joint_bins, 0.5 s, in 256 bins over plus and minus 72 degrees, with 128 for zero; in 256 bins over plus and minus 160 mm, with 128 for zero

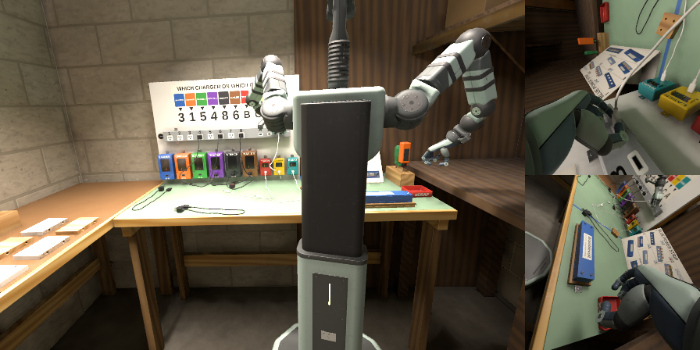R joints 152 36 -46 117 -37 -34 -103, 332 -379 174, 0 0 -100, 42 91 0, 14, tips 14 21 90, 14 58 91, 5 37 62, -9 33 55. L joints 137 11 -38 94 -61 -5 -96, 577 338 284, 64 22 -74, -22 97 10, 6, tips 17 -25 91, 15 -50 92, 6 -38 53, -8 -36 47. Torso joints 829. Base. Camera -885 -40 447, 92 31 -25, 30 -95 -5

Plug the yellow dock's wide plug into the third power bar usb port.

128 128 128 128 128 128 128 45 128 128 128 128 128 128 128 128 128 128 128 128 128 126 128 128 129 127 127 0 128 128 128 128 128 128 128 128 128 128 128 128 128 128 128 128
